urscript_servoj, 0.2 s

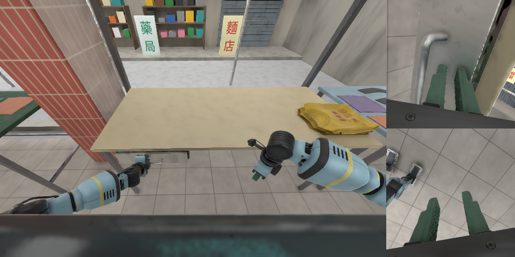R joints 52 57 -61 119 63 -91 11, 354 -278 905, 1 -1 -100, 71 -71 1, 32. L joints 40 39 -72 79 -19 -37 3, 535 281 743, 82 1 -58, 58 2 82, 13. Torso joints 515. Base. Head 0 45. Camera 96 0 1442, 71 0 -71, 0 -100 0
servoj([0.9034, 0.9921, -1.0672, 2.0822, 1.1054, -1.5936, 0.1918]) # right
rq_move(182) # right
servoj([0.6910, 0.6854, -1.2590, 1.3722, -0.3384, -0.6470, 0.0455]) # left
rq_move(225) # left
set_torso([0.515])
set_base([0.000, 0.000, 0.0000])
set_head([-0.0010, 0.7846])

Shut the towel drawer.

servoj([0.9035, 0.9920, -1.0673, 2.0812, 1.1056, -1.5933, 0.1910]) # right
servoj([0.6997, 0.6776, -1.2600, 1.3551, -0.3314, -0.6373, 0.0400]) # left
rq_move(224) # left
set_head([-0.0032, 0.7846])
